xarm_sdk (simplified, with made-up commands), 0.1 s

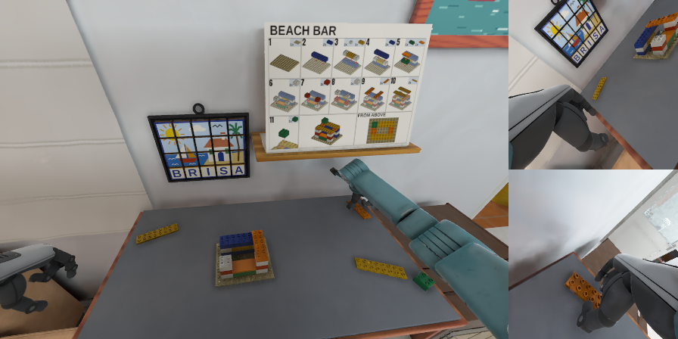R 550 -559 22, 0 0 -100, -2 -100 0, 27, tips 16 18 107, 16 76 107, 6 43 74. L 439 301 153, 0 0 -100, -91 42 0, 26, tips 15 -18 124, 15 -75 125, 7 -44 74. Base. Head -16 34. Camera 166 -24 548, 80 -23 -56, -28 -96 0
right.set_servo_cartesian([550.0, -559.4, 21.6, -179.8, 0.0, -1.2])
right.set_gripper_position(241)
right.move_thumb(15.6, 17.6, 107.0)
right.move_index(16.4, 76.3, 107.2)
right.move_middle(6.4, 43.5, 74.4)
left.set_servo_cartesian([439.5, 301.1, 153.0, -179.7, -0.2, -114.7])
left.set_gripper_position(230)
left.move_thumb(14.6, -18.4, 123.9)
left.move_index(14.8, -75.0, 125.1)
left.move_middle(6.5, -43.7, 74.1)
base.move(0.0, 0.0, 0.0)
head.move(-16.0, 33.9)

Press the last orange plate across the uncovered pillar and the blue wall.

right.set_servo_cartesian([550.4, -559.2, 21.9, -179.9, 0.1, -1.1])
right.set_gripper_position(242)
right.move_thumb(16.0, 16.8, 107.3)
right.move_index(16.4, 76.4, 107.1)
right.move_middle(6.4, 43.5, 73.9)
left.set_servo_cartesian([439.5, 301.1, 152.9, -179.7, -0.2, -114.7])
left.set_gripper_position(232)
left.move_thumb(14.8, -17.8, 124.0)
left.move_index(14.8, -74.8, 125.1)
left.move_middle(6.5, -43.8, 73.7)
base.move(-0.1, -0.1, 0.0)
head.move(-15.9, 33.9)
